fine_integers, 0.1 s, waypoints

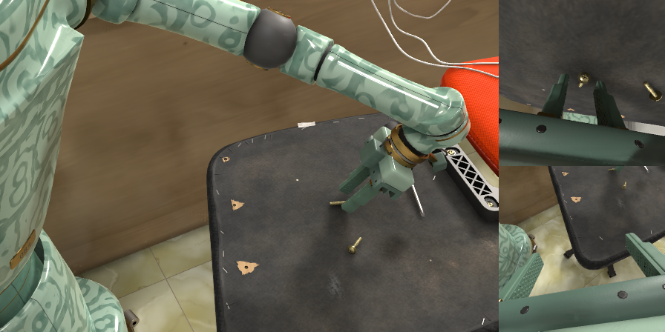R 472 -95 666, -5 82 -57, 94 23 24, 110. L 565 326 562, -54 -16 -83, 28 -96 0, 34. Camera 606 -403 1300, -21 70 -69, 96 29 1
47226,-9534,66645,-13437,-19444,-9782,11000,56467,32592,56162,28950,4133,-8903,3390

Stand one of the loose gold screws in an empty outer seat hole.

47266,-9478,66591,-13412,-19461,-9815,11000,56564,32550,55139,28880,4309,-8763,3390
